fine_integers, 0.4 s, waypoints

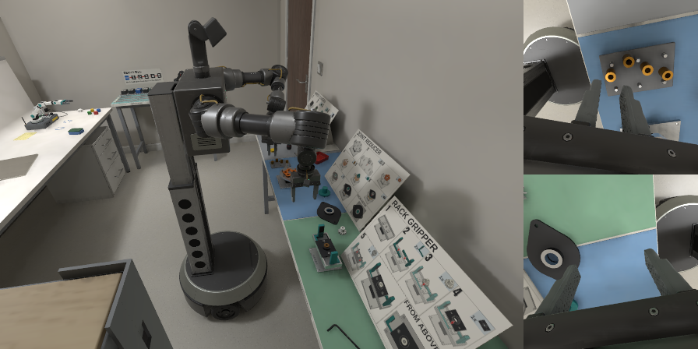R 421 -295 117, 0 0 -100, -100 -3 0, 81. L 358 182 75, 0 0 -100, 93 -37 0, 25. Base. Camera 167 -1154 818, 8 83 -55, 99 -12 -4
42055,-29480,11694,-22477,21918,-7,8135,35782,18169,7545,-25980,-17629,-28,2467,0,0,0

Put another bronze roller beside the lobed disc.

42076,-29522,11642,-22479,21921,-3,8135,35836,18171,2884,-25950,-17639,-13,2467,2,-1,2
